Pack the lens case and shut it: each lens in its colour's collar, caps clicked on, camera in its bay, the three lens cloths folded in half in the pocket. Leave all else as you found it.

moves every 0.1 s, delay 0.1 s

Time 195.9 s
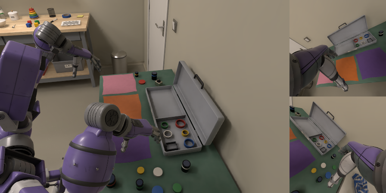C539 R495627345500600500589500547096t515488623i521606624m504606625r487607622e451625278 L432609431500600500411500454096t515512623i521394624m504394625r487393622e371601470

hold
B501501499
B502504498
B504508495
B506513492
B508518490
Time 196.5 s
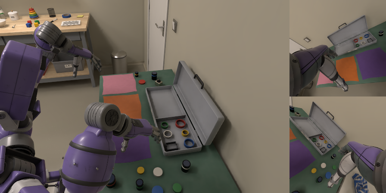C539 R495627345500600500589500546096t515488623i521606624m504606625r487607622e451625279 L433609431500600500411500454096t515512623i521394624m504394625r487393622e372601472

B510522488
B512525485
B514528483
B515531482
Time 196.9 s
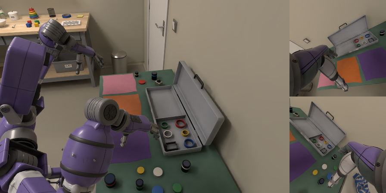C539 R494627350500600500591500542096t515488623i521606624m504606625r487607622e447625287 L435609439500600500409500458096t515512623i521394624m504394625r487393622e377601483

B516533480
B517536478
B518538477
B519539477
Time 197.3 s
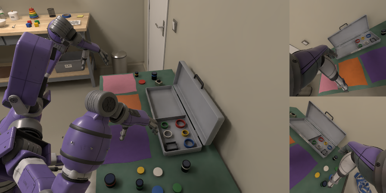C539 R493627356500600500593500538096t515488623i521606624m504606625r487607622e443625294 L439609448500600500407500463096t515512623i521394624m504394625r487393622e382601493

B519539477
B520540476
B520540476
B519539477
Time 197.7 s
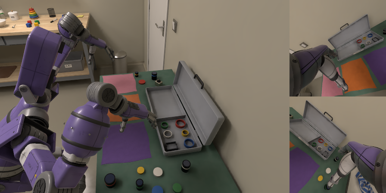C539 R492627365500600500595500531096t515488623i521606624m504606625r487607622e438625306 L445609460500600500405500469096t515512623i521394624m504394625r487393622e391601509

B518538477
B518537478
B517534480
B515532481
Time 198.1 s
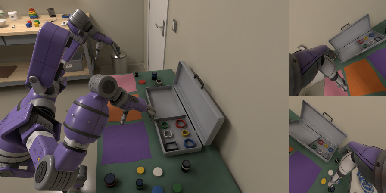C539 R492627373500600500597500525096t515488623i521606624m504606625r487607622e435625318 L451609471500600500403500475096t515512623i521394624m504394625r487393622e400601523

B514529482
B512526485
B511523487
B509519489
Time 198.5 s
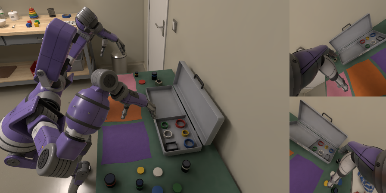C539 R493627379500600500598500520096t515488623i521606624m504606625r487607622e432625327 L456609479500600500402500480096t515512623i521394624m504394625r487393622e408601534

B507514491
B505510494
B502505497
hold
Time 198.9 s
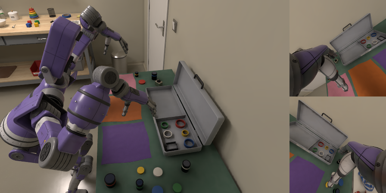C539 R493627382500600500598500518096t515488623i521606624m504606625r487607622e431625332 L460610483500600500401500483096t515512623i521394624m504394625r487393622e413601539

hold
hold
hold
hold
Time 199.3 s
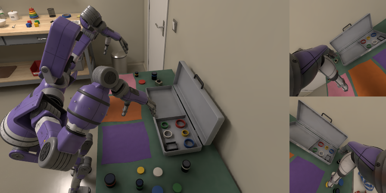C539 R493627382500600500598500517096t515488623i521606624m504606625r487607622e431625332 L459609483500600500401500483096t515512623i521394624m504394625r487393622e413601539

hold
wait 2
Ri501500500r500494501
Ri502500500m501500500r500467498
Rm502500500r502439474
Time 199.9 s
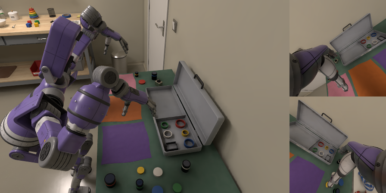C539 R493627382500600500598500517096t515488623i521606624m504606625r487605622e431625332 L460609483500600500401500483096t515512623i521394624m504394625r487393622e413601539

Rm502500500r502447453
Ri501500500r504473452
Rr501494475
hold
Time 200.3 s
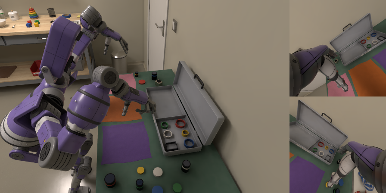C539 R493627382500600500598500517096t515488623i523605624m506606625r490541578e431625332 L460609483500600500401500483096t515512623i521394624m504394625r487393622e413601539

Rr500500495
R497503497t500505501i500492501m500495500
R492510491500501500500t500510501i500486501m500489500
R486518483500503500500t500511501i500486500m500488500
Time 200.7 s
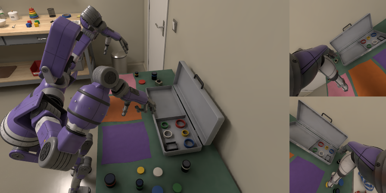C539 R493627382500600500598500517096t515489623i524603625m506605625r490540567e431625332 L460610483500600500401500483096t515512623i521394624m504394625r487393622e413601539

R481525475500504500500t500512500i500496500m500488500
R478529471500504500500t500505500i500497500m500495500
R477531470500503500500t500502500i500499500m501500500
R477530472500503501500t500506500i500494500m500498500r500500499
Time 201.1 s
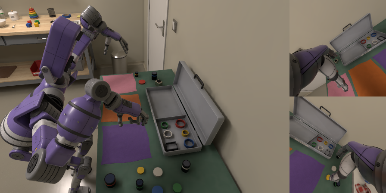C539 R486637373501600500599499513073t515503624i524591625m506591625r490540566e420632324 L460609483500600500401500483096t515512623i521394624m504394625r487393622e413601539

R477531471500504501500t500502500i500499500m500498500r501500500
R477531471500504501500t500504500i500498500m500497500r501500500
R477531471500504500500t500499500i500501500r500500501
R477530472500504500500i500501500
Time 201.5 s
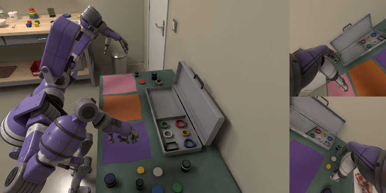C539 R476650361500600500600500508067t515506624i524587625m506589625r491540566e403640317 L460609483500600500401500483096t515512623i521394624m504394625r487393622e413601539

R476530471500504500500e454520497 Le500500500
R477531471500504501500
R480533474501503500500
R483536479500503500500
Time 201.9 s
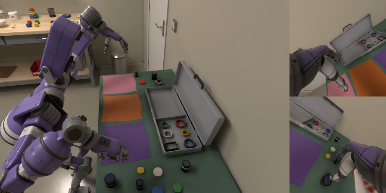C539 R467662350500600500600500502068t515505624i524588625m507588625r490540566e384648316 L459609483500600500401500483096t515512623i521394624m504394625r487393622e413601539

R490536488e473511506
R496534495
R499528499
R500520500
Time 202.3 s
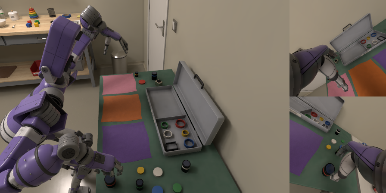C539 R462677344500600500600500500068t515505624i524588625m507588625r490540566e371653318 L459609483500600500401500483096t515512623i521394624m504394625r487393622e413601539

R500509500
hold
hold
hold
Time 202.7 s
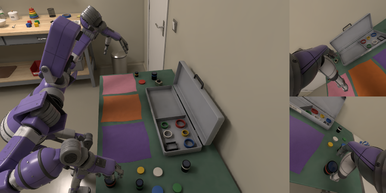C539 R462682344500600500600500500068t515505624i524588625m507588625r490540566e369653318 L460610483500600500401500483096t515512623i521394624m504394625r487393622e413601539

R500508500
R500516500
R500522500e497503502
R500520500e498504502
R500512500
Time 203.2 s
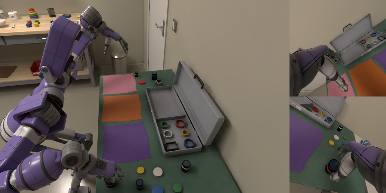C539 R462687344500600500600500500068t515505624i524588625m507588625r490540566e368653319 L460610483500600500401500483096t515512623i521394624m504394625r487393622e413601539

hold
R499501500
hold
Rt500503500i500497500m500497500
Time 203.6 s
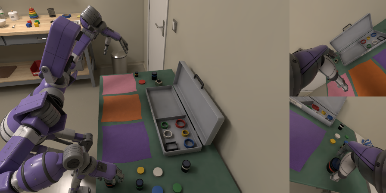C539 R462690344500600500600500500068t515505624i524588625m507588625r490540566e367654319 L460609483500600500401500483096t515512623i521394624m504394625r487393622e413601539

Rt500505500i500495500m500495500
Rt500505500i500495500m500495500
Rt500505500i500495500m500495500
Rt500504500i500495500m500495500
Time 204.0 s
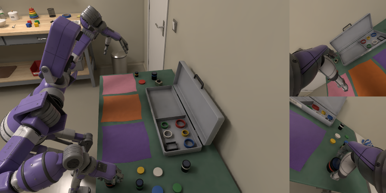C539 R462690344500600500600500500057t515511624i524582625m506583625r490540566e367654319 L460609483500600500401500483096t515512623i521394624m504394625r487393622e413601539

Rt500504500i500495500m500495500
Rt500504500i500495500m500495500
Rt500504500i500495500m500495500
Rt500504500i500495500m500495500
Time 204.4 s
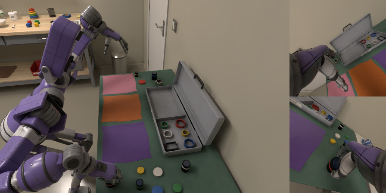C539 R462690344500600500600500500045t515516624i524576625m506576625r490540566e367654319 L460609483500600500401500483096t515512623i521394624m504394625r487393622e413601539

Rt500504500i500495500m500495500
Ri500498499m500498499r500500499
Rt500512498i499495499m500495498r500500497
Rt501520496i499491498m500492497
Rt501522495i499490498m500490497r500500497
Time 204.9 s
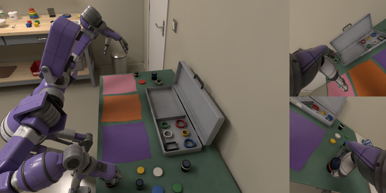C539 R462690344500600500600500500042t515517624i524574625m506574625r490540564e367654319 L460609483500600500401500483096t515512623i521394624m504394625r487393622e413601539

Rt502522495i499488498m499489497r500500497
Rm499488497r500500497
Rr500500497
Rm500489497r500500497
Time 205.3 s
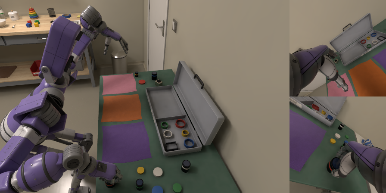C539 R462691344500600500600500500040t515518624i524574625m506574625r490540561e367654319 L460609483500600500401500483096t515512623i521394624m504394625r487393622e413601539

hold
R500498500r500501498
R500487500
R501475501
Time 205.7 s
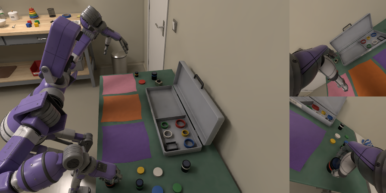C539 R462690344500600500600500500041t515518624i524574625m506574625r490541558e367654319 L460609483500600500401500483096t515512623i521394624m504394625r487393622e413601539

R505464505501500501500r500501499e517494495
R512461510e529493493
R522471520e540489493
R532485529r500501499e548486494
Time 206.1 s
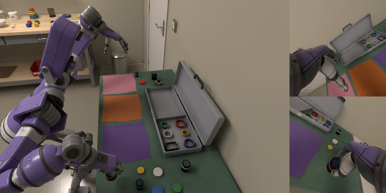C539 R465676346500600501600500499040t515518624i524574625m506574625r490542557e374652317 L459610483500600500401500483096t515512623i521394624m504394625r487393622e413601539

R537496535
R538499536
R537499535
R537499534
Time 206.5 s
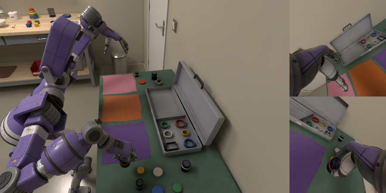C539 R480674360499600501600501500040t515518624i524574625m506574625r490543556e394645316 L460610483500600500401500483096t515512623i521394624m504394625r487393622e413601539

R538499535
R538499535
R537499535
R537499535
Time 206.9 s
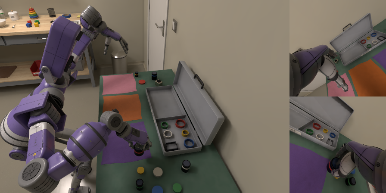C539 R497674376499600501600501500040t515518624i524574625m506574625r490543556e420639323 L460609483500600500401500483096t515512623i521394624m504394625r487393622e413601539

R537499535e543489525 Le500500500
R537499534e540489528
R537498534e539490531
R537498535
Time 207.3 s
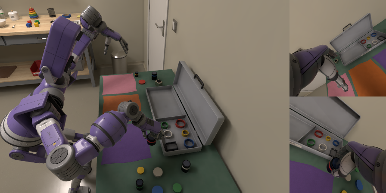C539 R510674389499600501600501499040t515518624i524574625m506574625r490543556e434636331 L460610483500600500401500483096t515512623i521394624m504394625r487393622e413601539

R537499535
R537499534
R538499534
R538498535
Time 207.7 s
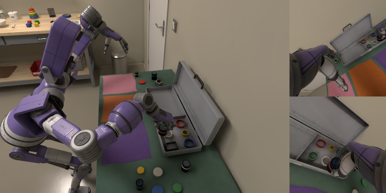C539 R526673403499600501600501499040t515518624i524574625m506574625r490543556e448634346 L460609483500600500401500483096t515512623i521394624m504394625r487393622e413601539

R537499534
R537499534
R538498534
R537500533
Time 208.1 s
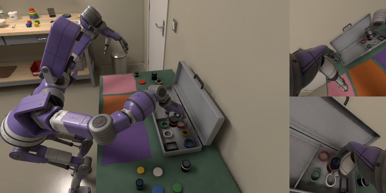C539 R541673417498600501600502500040t515518624i524574625m506574625r490543556e459633365 L460609483500600500401500483096t515512623i521394624m504394625r487393622e413601539

R530508527
R522517520
R512521509
R504521502
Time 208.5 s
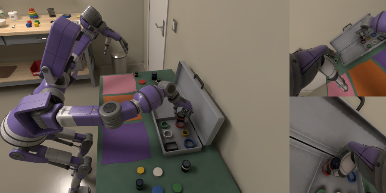C539 R552678428499600501600502500040t515518624i524574625m506574625r490543556e465635385 L460610483500600500401500483096t515512623i521394624m504394625r487393622e413601539

R501513498
hold
R500499499
hold
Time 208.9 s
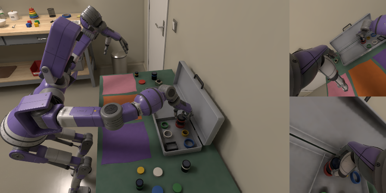C539 R553683428499600501600501500040t515518624i524574625m506574625r490543556e465638386 L460609483500600500401500483096t515512623i521394624m504394625r487393622e413601539

hold
R500500500
R500501500499500499500
R500503500
R499505500
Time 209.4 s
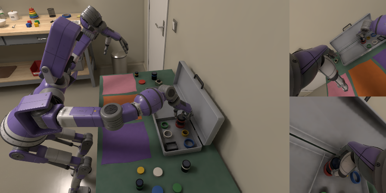C539 R553683428500600500600500500040t515518624i524574625m506574625r490543556e465638386 L460610483500600500401500483096t515512623i521394624m504394625r487393622e413601539

R499505500
R500505500
R500505500
R500505500
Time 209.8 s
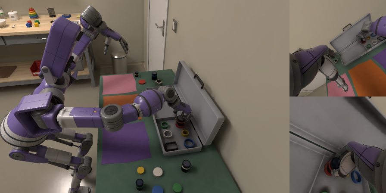C539 R553685428500600500600500499040t515518624i524574625m506574625r490543556e465639385 L460609483500600500401500483096t515512623i521394624m504394625r487393622e413601539

R500505500
R500505500
R500505500
R500505500
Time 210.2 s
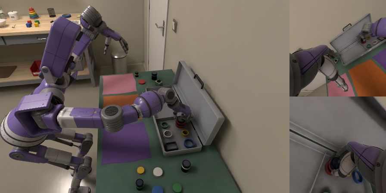C539 R553687428500600500600500500040t515518624i524574625m506574625r490543556e465640385 L460609483500600500401500483096t515512623i521394624m504394625r487393622e413601539

R500505500
hold
hold
hold
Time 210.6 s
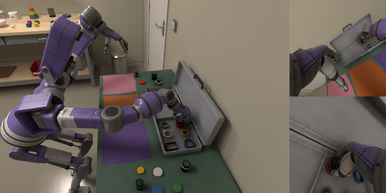C539 R553689428500600500600500500040t515518624i524574625m506574625r490543556e465641385 L459609483500600500401500483096t515512623i521394624m504394625r487393622e413601539

R500500500
hold
hold
hold
R500500500
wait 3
Rt501516497i499492498m500493498
Rt500505500i500498500m500498500
Rt500499500i500501500m500501500
Rt500499500i500501500m500501500
Rt500499500i500502500m500502500
Rt500498500i500502500m500502500
Rt500495500i500505500m500505500r500499502
Rt500496500r500499505
Rt500499500r500497506
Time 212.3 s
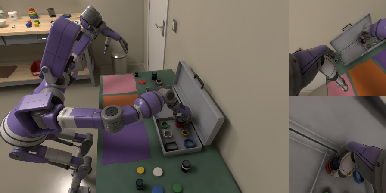C539 R553689428500600500600500500049t515514624i524578625m506578626r490543556e465641385 L460609483500600500401500483096t515512623i521394624m504394625r487393622e413601539

Rr500498506
Rr500499505
hold
hold
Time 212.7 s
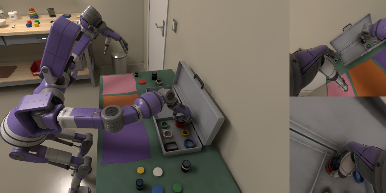C539 R553689428500600500600500500053t515513624i524581625m506581626r490540564e465641385 L460609483500600500401500483096t515512623i521394624m504394625r487393622e413601539

R500489500r500500501
R499477498
R493469489500501500500
R485471478500501501500
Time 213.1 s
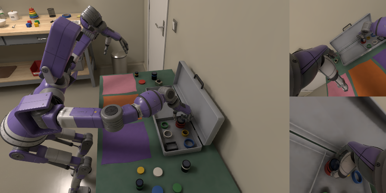C539 R553684427500600500600500499053t515513624i524581625m506581626r490540566e465639385 L460610483500600500401500483096t515512623i521394624m504394625r487393622e413601539

R478481466
R474492459500501501500
R471500455
R470501455500501500500
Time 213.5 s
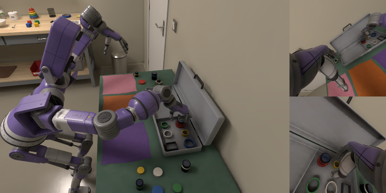C539 R545676415500600500600500498053t515513624i524581625m506581626r490540566e461635369 L460609483500600500401500483096t515512623i521394624m504394625r487393622e413601539

R470501455500501500500
R471500455500502501500
R471500455
R471500455500501501500
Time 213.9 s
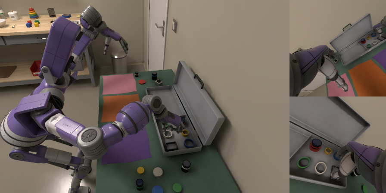C539 R533676397501600499600499496053t515513624i524581625m506581626r490540566e451636349 L459609483500600500401500483096t515512623i521394624m504394625r487393622e413601539

R471501455500501501500
R470501455
R470501455500501501500
R471500456500502501500
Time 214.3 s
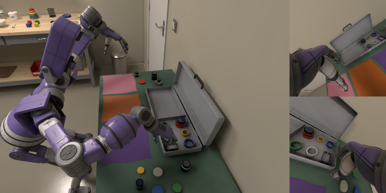C539 R519676377500600500600500495053t515513624i524581625m506581626r490540566e433638330 L460609483500600500401500483096t515512623i521394624m504394625r487393622e413601539

R471500455
R471500456
R472500456500501500500
R471500455
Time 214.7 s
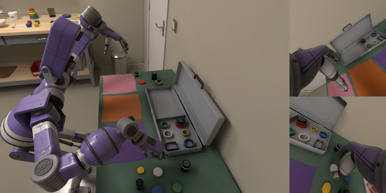C539 R508676361500600500600500493053t515513624i524581625m506581626r490540566e421640323 L460609483500600500401500483096t515512623i521394624m504394625r487393622e413601539

R471503456500502501500
R473507459
R482520472
R490531484
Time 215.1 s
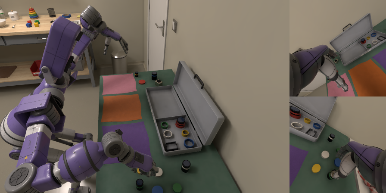C539 R497677343500600500600500491053t515513624i524581625m506581626r490540566e404643317 L459609483500600500401500483096t515512623i521394624m504394625r487393622e413601539

R496533494
R498527498
R499515500
R500506500
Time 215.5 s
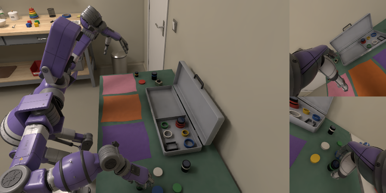C539 R494689339499600500600501491053t515513624i524581625m506581626r490540566e399644317 L460610483500600500401500483096t515512623i521394624m504394625r487393622e413601539

hold
hold
Rt500503500i500497500m500497500
Rt500505500i500495500m500495500
Ri500495500m500495500
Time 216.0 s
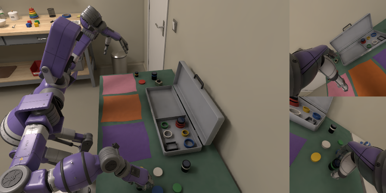C539 R494691339499600500600501491050t515514624i524579625m506579626r490540566e399644317 L460609483500600500401500483096t515512623i521394624m504394625r487393622e413601539

Rt500504500i500495500m500495500
Rt500504500i500495500m500495500
Rt499504500i500495500m500495500
Rt499504500i500495500m500495500
